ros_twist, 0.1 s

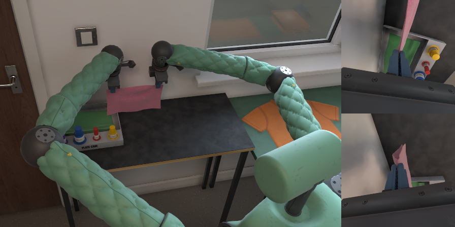R 883 -33 202, 22 -6 -97, -94 24 -22, 2. L 933 160 202, 23 -6 -97, -94 24 -23, 2. Base. Camera -204 567 1188, 62 -39 -68, -48 -88 7

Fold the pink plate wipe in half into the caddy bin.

right_twist: {linear: {x: 0.126, y: 0.208, z: 0.002}, angular: {x: -0.05, y: -0.18, z: 0.01}}
right_gripper: {position: 0.003}
left_twist: {linear: {x: 0.126, y: 0.206, z: 0.001}, angular: {x: -0.04, y: -0.21, z: 0.01}}
left_gripper: {position: 0.002}
cmd_vel: {linear: {x: 0.000, y: 0.000}, angular: {z: 0.00}}
